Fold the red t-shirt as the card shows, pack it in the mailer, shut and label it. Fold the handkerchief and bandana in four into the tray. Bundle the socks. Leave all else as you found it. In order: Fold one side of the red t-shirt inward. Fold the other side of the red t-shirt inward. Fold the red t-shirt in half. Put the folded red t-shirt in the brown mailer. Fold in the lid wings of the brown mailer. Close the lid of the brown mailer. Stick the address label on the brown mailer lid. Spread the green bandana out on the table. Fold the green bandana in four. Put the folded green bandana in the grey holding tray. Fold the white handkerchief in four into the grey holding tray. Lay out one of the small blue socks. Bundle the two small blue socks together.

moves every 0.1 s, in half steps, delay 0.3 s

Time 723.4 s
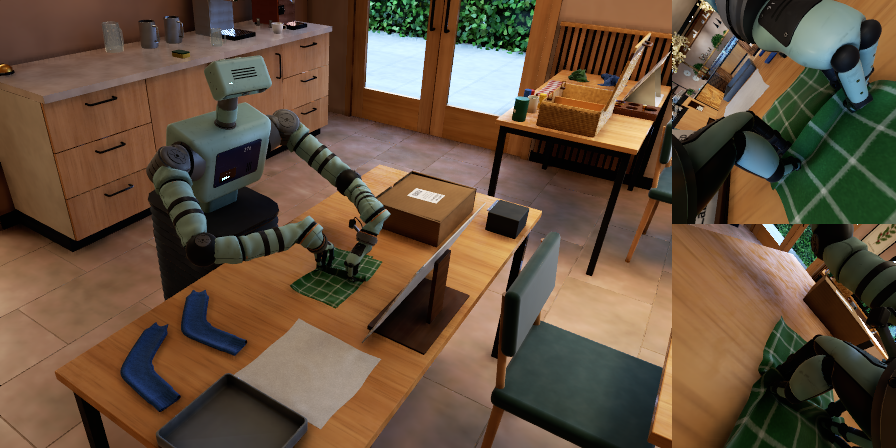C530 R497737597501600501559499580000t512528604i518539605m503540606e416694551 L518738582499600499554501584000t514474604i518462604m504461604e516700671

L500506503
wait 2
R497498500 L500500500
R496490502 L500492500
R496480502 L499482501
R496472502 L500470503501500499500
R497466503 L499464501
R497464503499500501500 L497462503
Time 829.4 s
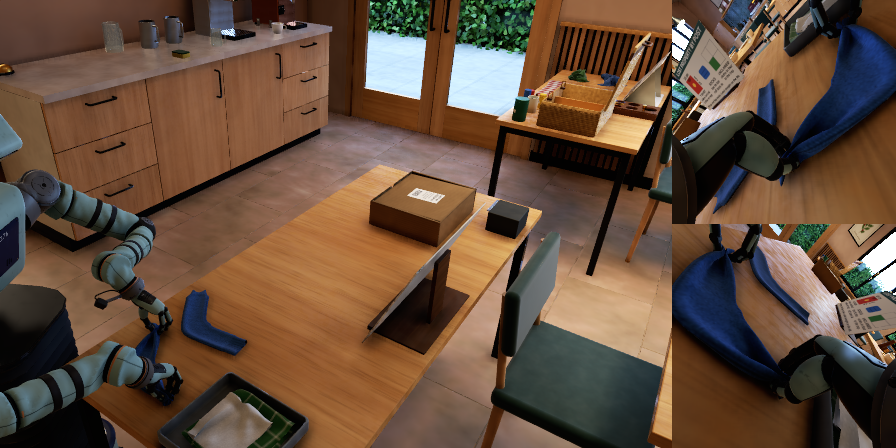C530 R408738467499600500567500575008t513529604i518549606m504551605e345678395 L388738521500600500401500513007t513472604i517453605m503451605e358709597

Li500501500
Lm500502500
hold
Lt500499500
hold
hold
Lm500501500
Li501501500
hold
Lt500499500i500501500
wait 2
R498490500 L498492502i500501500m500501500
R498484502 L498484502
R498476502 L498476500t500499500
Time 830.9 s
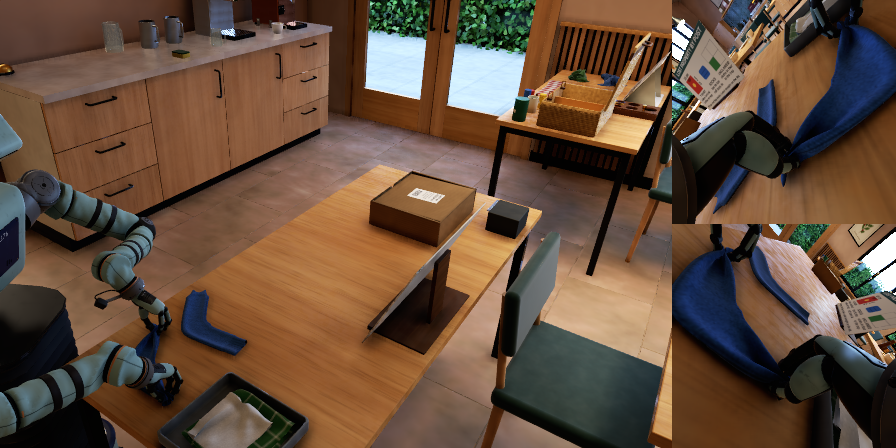C530 R408738467499600500567500575008t513529604i518549606m504551605e345678395 L388738521500600500401500513004t513471605i517455605m503454605e358709597

R498470500 L498470500
R498464502 L496466501
R499462504 L496462503t500498500i500501500m500501500
R501460504 L499462504
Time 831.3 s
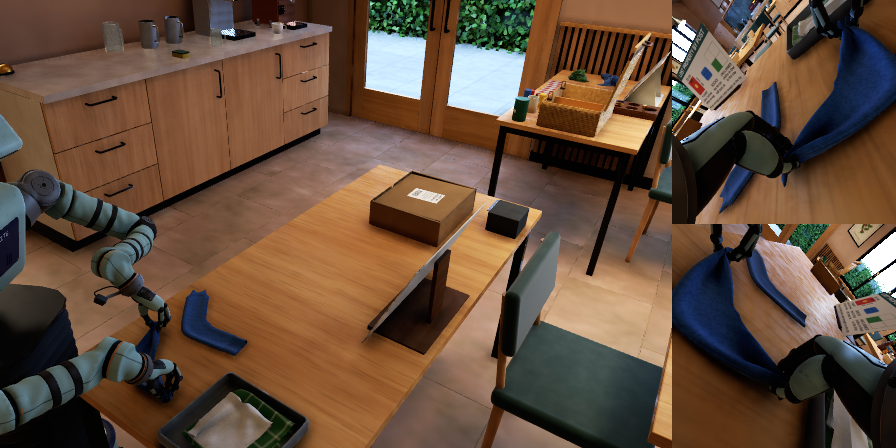C530 R408733467499600500567500575008t513529604i518549606m504551605e345675395 L389733521500600500401500513003t513471605i518455605m503455605e359708597

R501460506500498500500 L499462504
R502462508 L499462504502498500500t500498499i500502499
R500466508500498500500 L499464506m500501499
R502466510 L500466508500498500500m500501500
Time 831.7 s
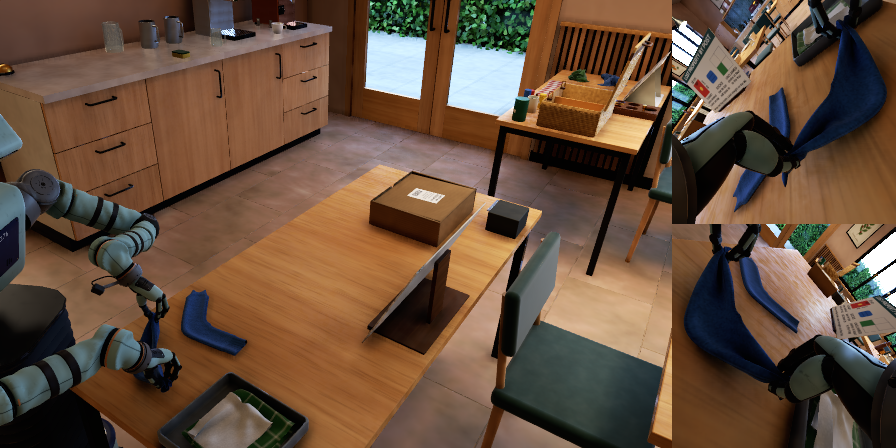C530 R409725467500600500566500575008t513529604i518549606m504551605e346671395 L388725522500600499401500513003t513470605i518455606m503455605e362704596

R505468513500498500500 L500468512500498500500i500502500
R508468519500496500500 L501468516500496500500
R509468523500494500500 L502468518500494500500
R509472527500494498500 L500472520500494500500
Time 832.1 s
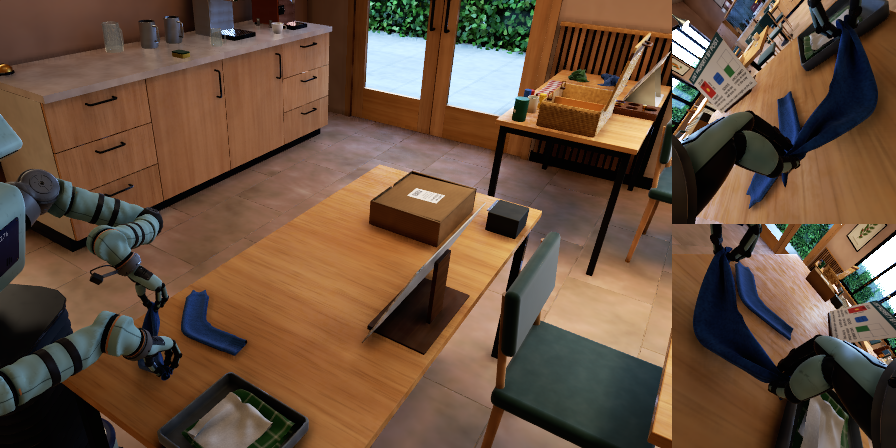C530 R410718469499600500565500576008t513529604i518549606m504551605e348668396 L389718523500600500401500511002t513470605i518456605m503455605e365699597

R512476528500494498500 L501474524500494500500
R512478530500494500500 L503480524500496500500
R512484530500494500500 L502486522500496500500
R512490530500496498500 L500490522500494500500
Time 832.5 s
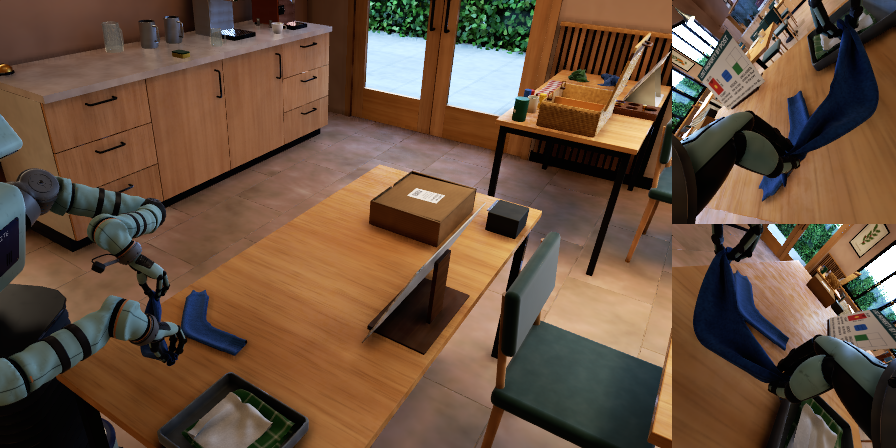C530 R412713475500600500561500579008t513529604i518549606m504551605e352666400 L389713528500600500400500506002t513471605i518456606m503456606e367693601

R512494528500496498500 L500492522500494500500
R513492526500494500500 L503492524502494500500e491502514
R512492528500494500500 L503494524502494500500e491504514
R512496530500494498500 L501494524500494500500
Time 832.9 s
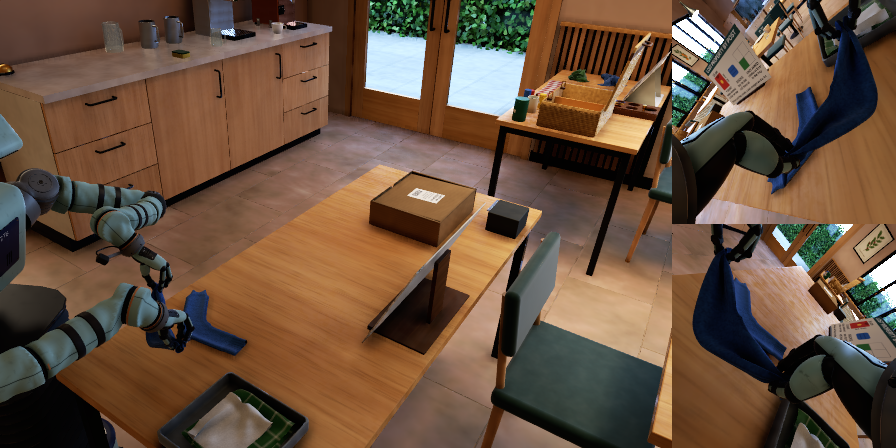C530 R416711482500600500558500581008t513529604i518549606m504551605e357666405 L390711533500600500400500503002t513471605i518456606m503456606e366690605

R512496530500494498500 L501494524500494500500
R512494532500494500500 L503494524500494500500
R512494532502494500500 L503496524500492500500
R514496532502492498500 L501496526502492500500
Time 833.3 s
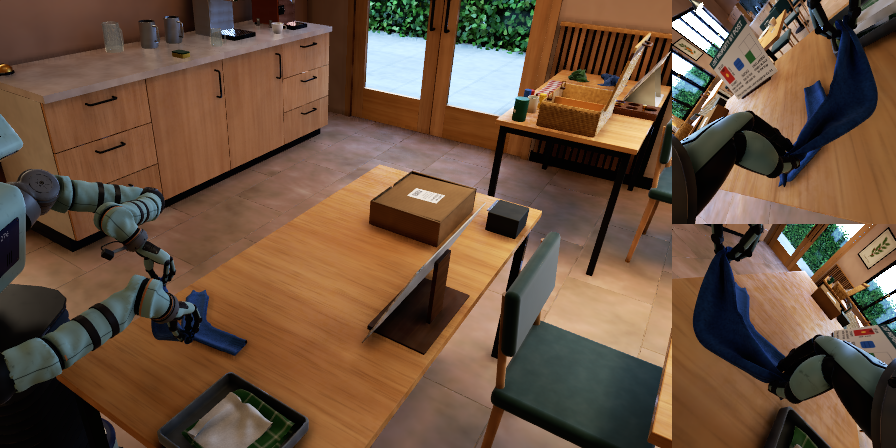C530 R419710488500600500554500584008t513529604i518549606m504551605e361667411 L391710539500600500400500498002t513471605i518456606m503456606e363689609

R514496532500492498500 L501496526502494500500
R512494530500494498500 L503496524500494500500
R512496528500494498500 L502496522500494500500
R508496521500496500500 L500496518e488508511
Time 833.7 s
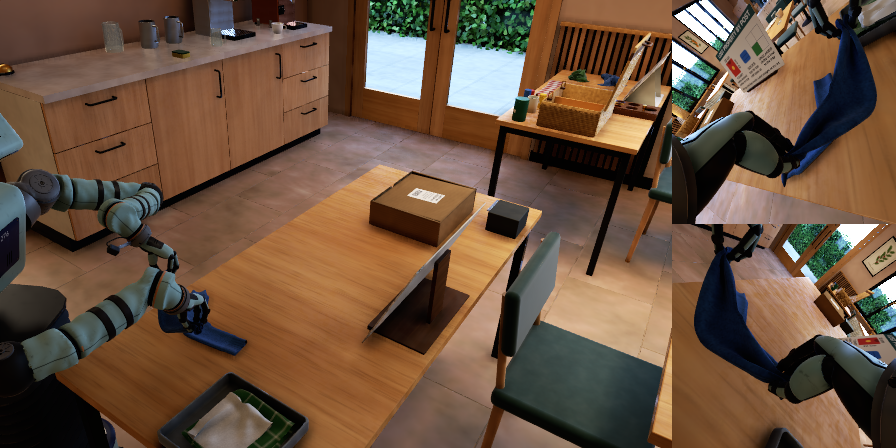C530 R423710495500600500549500587008t513529604i518549606m504551605e365668419 L392710545500600501400500493002t513471605i518456606m503456606e361688614

R505496515500498500500 L500496512500496498500
hold
hold
hold
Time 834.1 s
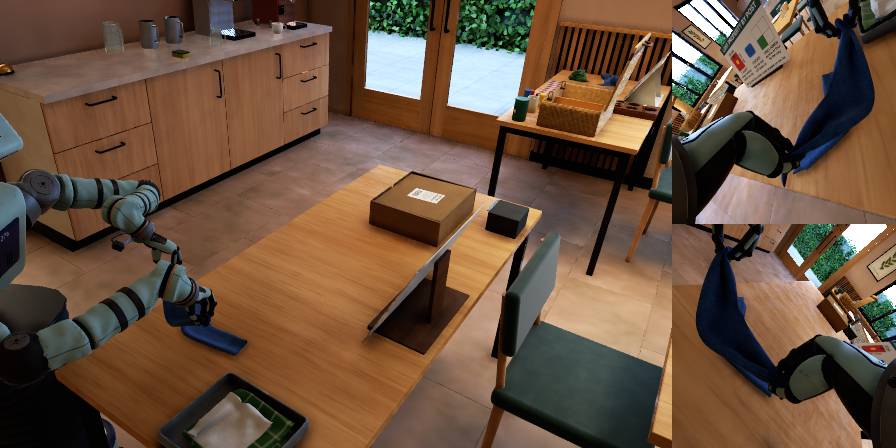C530 R425710501500600499546500589008t513529604i518549606m504551605e367668425 L393710549500600500401500489002t513471605i518456606m503456606e358688617

hold
hold
R498498498 L495496497
hold
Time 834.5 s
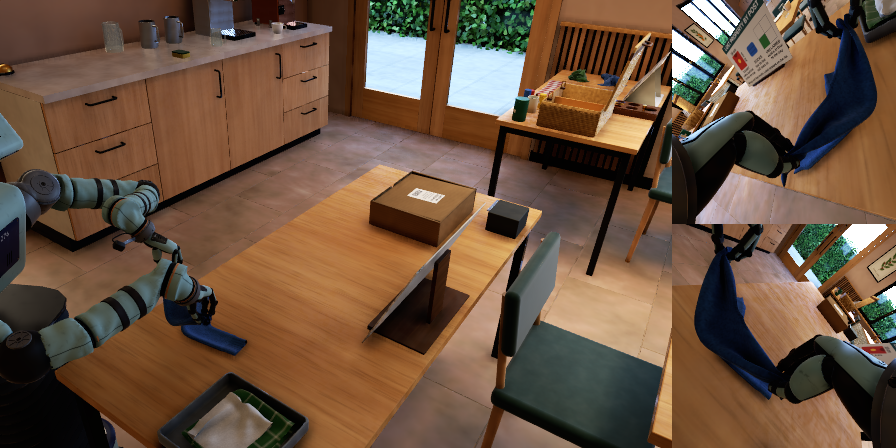C530 R425710501500600500546500589008t513529604i518549606m504551605e367668425 L393710549501600500401501489002t513471605i518456606m503456606e358688617

L498496498
R498496498
hold
hold
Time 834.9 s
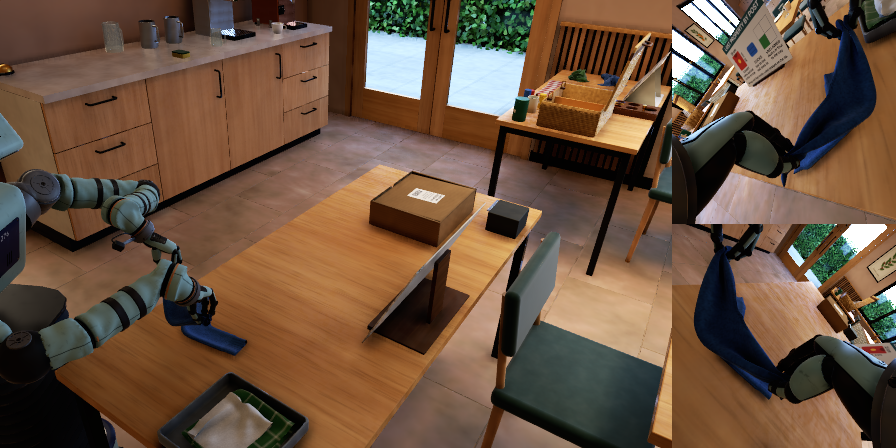C530 R425710501500600500546500589008t513529604i518549606m504551605e367668425 L393710549501600500401501489002t513471605i518456606m503456606e358688617

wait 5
R500498502 L500498502
R505500505 L505500503
R509502506 L509502506
R512504508 L514504509500500502500
R514506509 L514506509
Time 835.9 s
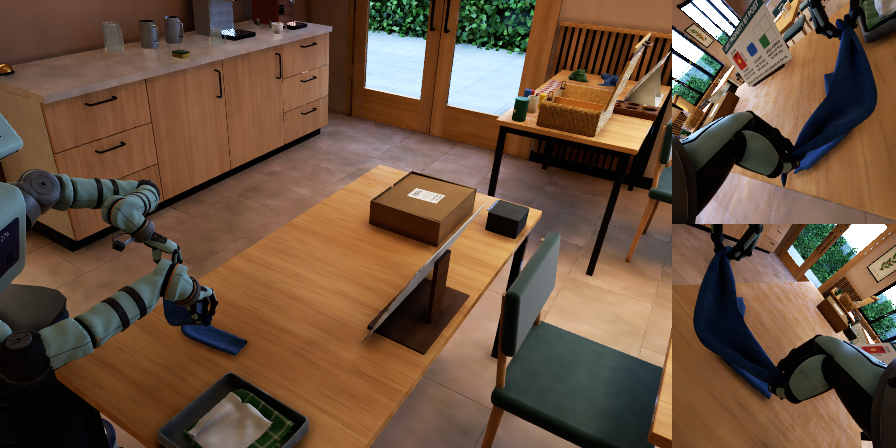C530 R426710501500600500546500589008t513529604i518549606m504551605e368668426 L393710549501600500401501489002t513471605i518456606m503456606e358688617

R514508509502500500500 L514508509
R512510510 L512510508
R510512508 L512512508
R509514506 L509514506
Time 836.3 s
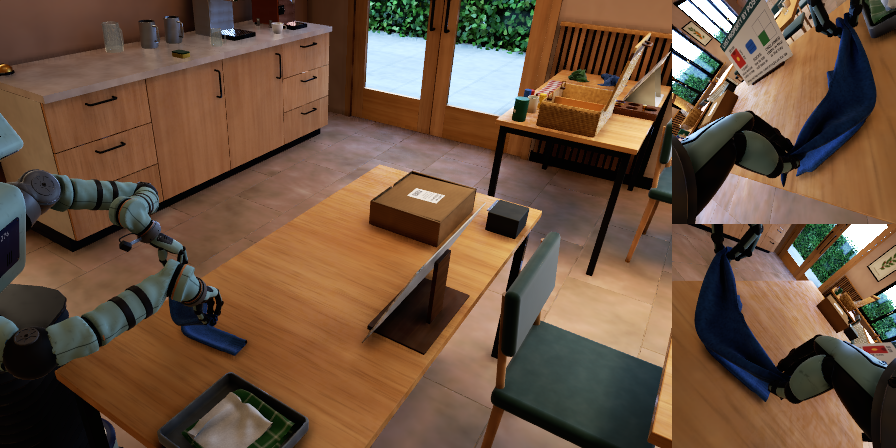C530 R429712503500600500546500589008t513529604i518549606m504551605e369670430 L397712551499600500401499489002t513471605i518456606m503456606e356691617

R507516507 L507516505e487528496
R507518505 L507518505
R507518505 L507518505
R507518507 L507516507
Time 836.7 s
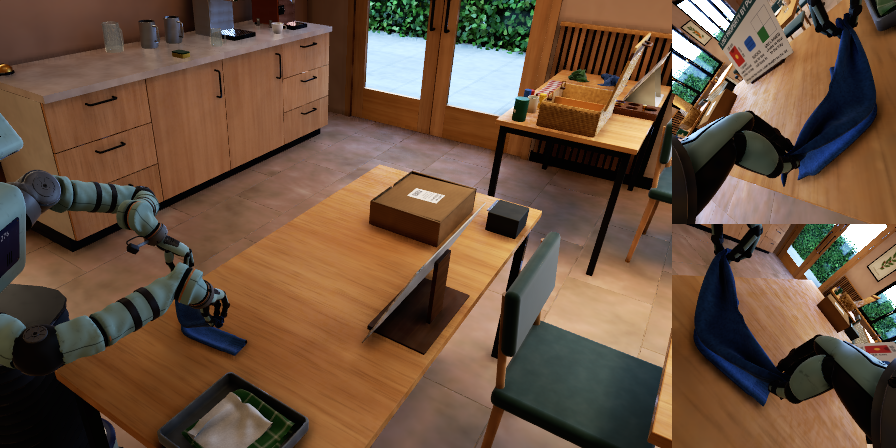C530 R432716505500600500546500589008t513529604i518549606m504551605e370672434 L400716553499600500401499489002t513471605i518456606m503456606e353696617

R507518505 L507516507
R507516505 L507516507
R507516507 L509516506
R507516507 L509518504
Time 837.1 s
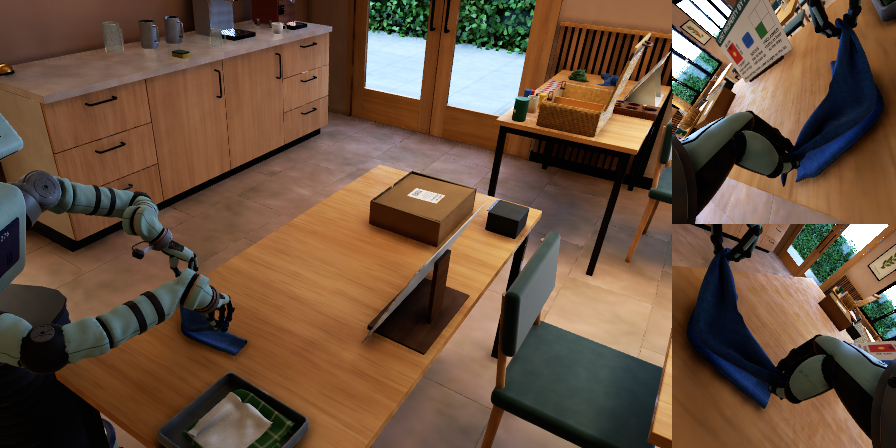C530 R434720506500600500546500589008t513529604i518549606m504551605e370675437 L402720555499600500401499489002t513471605i518456606m503456606e350699618

R509516504 L507516505
R507518507 L507516505
R507518505 L507518507
R505516503 L507518505
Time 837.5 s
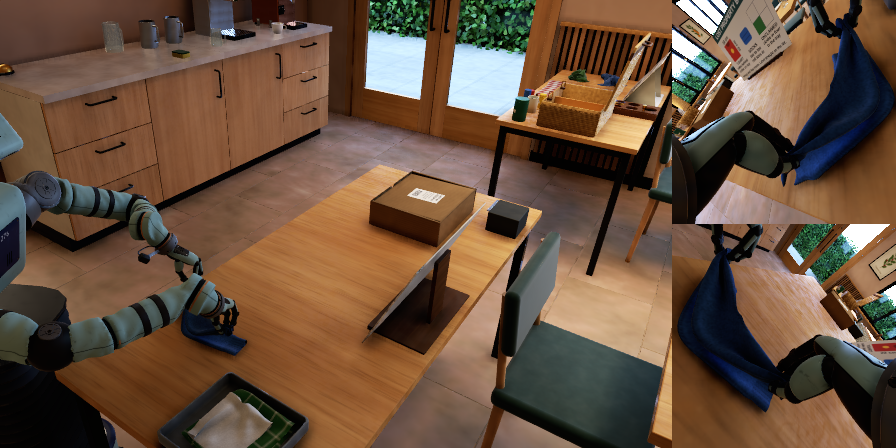C530 R437725508500600500546500589008t513529604i518549606m504551605e370677442 L404725556499600500401499489002t513471605i518456606m503456606e348701618

R505518503 L507518503
R503518504 L505516503
R500514502 L503514504
R500510500 L500510500
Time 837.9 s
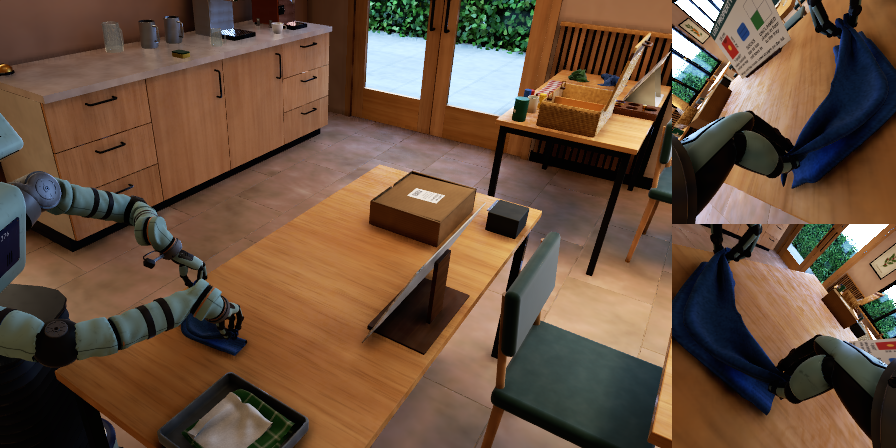C530 R439730510500600500546500589008t513529604i518549606m504551605e370680446 L407730558499600500401499489002t513471605i518456606m503456606e347703618

R500506500 L500506498
hold
hold
hold
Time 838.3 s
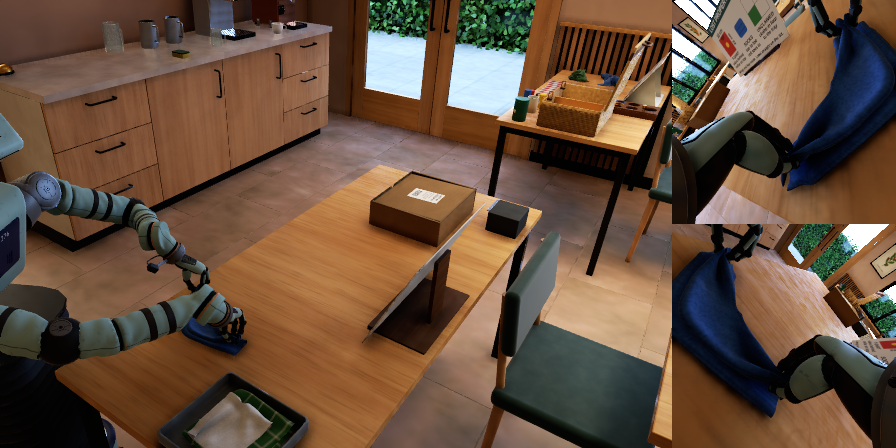C530 R440733510500600500546500589008t513529604i518549606m504551605e370681449 L408733558500600500401500489002t513471605i518456606m503456606e345704618

hold
hold
R495496497
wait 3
Rt500497501i500503500m500503501 Lt500501501i500497501m500497501
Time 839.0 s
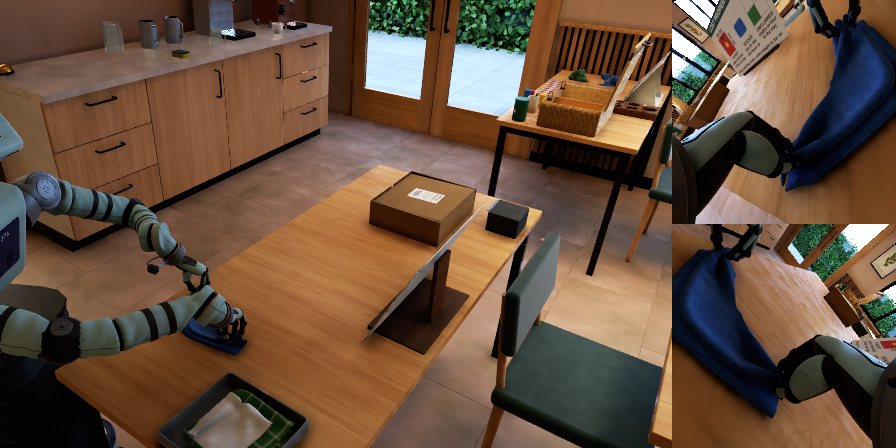C530 R440734510500600500546500589008t513529604i518549606m504551605e370681449 L408734558500600500401500489002t513471605i518456606m503456606e345704618

Rt500485502i500515502m499514502 Lt499516503i501481503m500483503
Rt500472501i500529501m500524502 Lt500532501i500465501m500466502
Rt500471499i500529499m500526500 Lt500534498i499463498m500465499
Rm500518499 Li499475496
Rm500510498 Lm500487497
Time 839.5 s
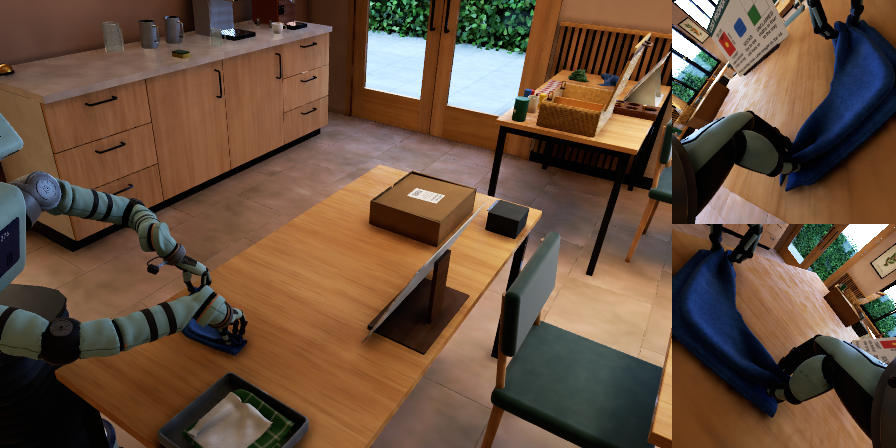C530 R440734510500600500546500589035t513516606i518563608m503564607e370681449 L408734558500600500401500489034t512485608i519438609m503439609e345704618

Rm500504499
Ri500501500
R496494499
hold
